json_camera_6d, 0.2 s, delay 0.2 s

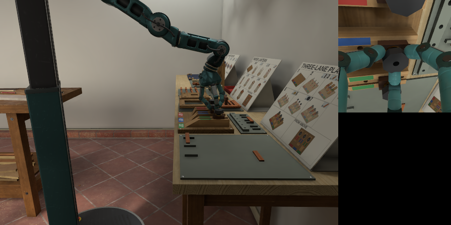R 201 -30 1024, 23 96 14, 86 -13 -50, 31, tips 0 -23 152, 21 12 152, -21 12 152. Base. Camera 321, -1 -96 -26
{"arm": {"position": [0.201, -0.030, 1.024], "rotation": [0.466, -0.236, 0.853, 0.855, -0.127, -0.502], "gripper": 0.031, "thumb": [0.000, -0.023, 0.152], "index": [0.021, 0.012, 0.152], "middle": [-0.021, 0.012, 0.152]}, "base": [0.000, 0.000, 0.000]}

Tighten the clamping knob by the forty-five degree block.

{"arm": {"position": [0.203, -0.031, 1.024], "rotation": [0.940, -0.105, 0.325, 0.327, 0.004, -0.945], "gripper": 0.016, "thumb": [0.000, -0.011, 0.147], "index": [0.004, 0.002, 0.144], "middle": [-0.004, 0.002, 0.143]}, "base": [0.000, 0.000, 0.000]}
